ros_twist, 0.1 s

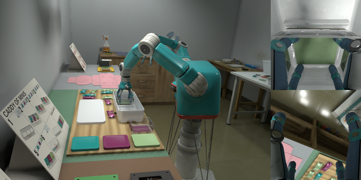R 334 -441 993, 1 0 -100, 0 100 0, 126, tips 0 -73 123, 72 0 123, 0 72 123, -72 0 123. L 466 70 827, 0 0 -100, 46 89 0, 81, tips 0 49 124, 48 0 125, 0 -46 125, -48 0 125. Base. Camera 252 1431 1323, 10 -95 -30, -99 -12 5

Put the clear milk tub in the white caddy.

right_twist: {linear: {x: 0.000, y: 0.000, z: 0.000}, angular: {x: 0.00, y: 0.00, z: 0.00}}
right_gripper: {position: 0.126}
right_thumb: {thumb_x: 0.000, thumb_y: 0.000, thumb_z: 0.000}
right_index: {index_x: 0.000, index_y: 0.000, index_z: 0.000}
right_middle: {middle_x: 0.000, middle_y: 0.000, middle_z: 0.000}
right_ring: {ring_x: 0.000, ring_y: 0.000, ring_z: 0.000}
left_twist: {linear: {x: -0.002, y: 0.001, z: -0.013}, angular: {x: 0.00, y: 0.00, z: 0.00}}
left_gripper: {position: 0.126}
left_thumb: {thumb_x: 0.000, thumb_y: 0.000, thumb_z: 0.000}
left_index: {index_x: 0.000, index_y: 0.000, index_z: 0.000}
left_middle: {middle_x: 0.000, middle_y: 0.000, middle_z: 0.000}
left_ring: {ring_x: 0.000, ring_y: 0.000, ring_z: 0.000}
cmd_vel: {linear: {x: 0.000, y: 0.000}, angular: {z: 0.00}}
